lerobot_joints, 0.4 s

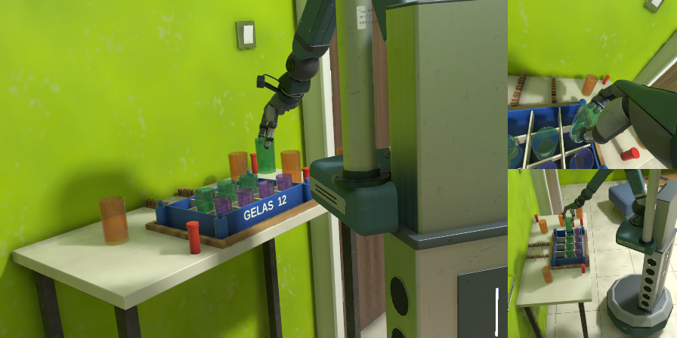R joints -20 11 132 -5 31, 500 194 167, 2 34 -94, 100 -7 -1, 43, tips 15 17 124, 21 76 126, 4 74 125. Torso joints 612. Base. Camera -848 504 411, 96 -19 -22, -22 -97 -8
{"j1.pos": -20.2, "j2.pos": 11.0, "j3.pos": 132.5, "j4.pos": -4.5, "j5.pos": 31.1, "grip.pos": 44, "thumb_x.pos": 15.1, "thumb_y.pos": 17.5, "thumb_z.pos": 124.3, "index_x.pos": 21.0, "index_y.pos": 75.7, "index_z.pos": 125.7, "middle_x.pos": 3.8, "middle_y.pos": 74.5, "middle_z.pos": 125.4, "t1.pos": 611.8, "forward.pos": 0.0, "left.pos": 0.0, "turn_left.pos": 0.0}

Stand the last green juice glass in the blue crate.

{"j1.pos": -20.1, "j2.pos": 11.9, "j3.pos": 132.4, "j4.pos": -5.4, "j5.pos": 31.1, "grip.pos": 29, "thumb_x.pos": 16.0, "thumb_y.pos": 31.4, "thumb_z.pos": 122.3, "index_x.pos": 21.2, "index_y.pos": 66.1, "index_z.pos": 124.5, "middle_x.pos": 4.1, "middle_y.pos": 69.3, "middle_z.pos": 124.2, "t1.pos": 611.7, "forward.pos": 0.0, "left.pos": 0.0, "turn_left.pos": 0.0}
